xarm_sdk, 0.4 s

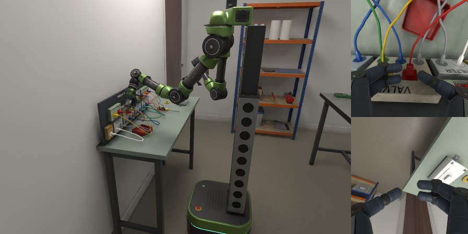R 251 -519 1053, 10 -28 -95, 85 52 -7, 26, tips 0 -22 129, 12 21 131, -12 21 131. L 656 121 1007, 14 -1 -99, 5 100 0, 26, tips 0 22 129, 12 -21 131, -12 -21 130. Base. Camera -26 1471 1544, 24 -90 -37, -97 -26 0
right.set_servo_cartesian([251.4, -519.3, 1053.0, -176.1, 16.8, 122.5])
right.set_gripper_position(178)
right.move_thumb(0.0, -22.1, 129.4)
right.move_index(11.5, 21.4, 130.6)
right.move_middle(-11.5, 21.2, 130.6)
left.set_servo_cartesian([656.4, 120.8, 1007.0, 179.9, 8.2, 177.1])
left.set_gripper_position(174)
left.move_thumb(0.0, 22.1, 129.3)
left.move_index(11.5, -20.8, 130.5)
left.move_middle(-11.5, -21.0, 130.2)
base.move(0.0, 0.0, 0.0)

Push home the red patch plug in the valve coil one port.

right.set_servo_cartesian([252.7, -518.2, 1051.9, -175.9, 16.8, 122.5])
right.set_gripper_position(177)
right.move_thumb(0.0, -22.6, 129.5)
right.move_index(11.5, 21.2, 130.4)
right.move_middle(-11.5, 21.1, 130.7)
left.set_servo_cartesian([656.4, 122.2, 1007.3, 179.9, 8.2, 177.1])
left.set_gripper_position(173)
left.move_thumb(0.0, 21.5, 128.8)
left.move_index(11.5, -20.6, 130.5)
left.move_middle(-11.5, -20.9, 130.3)
base.move(0.1, 0.0, 0.0)
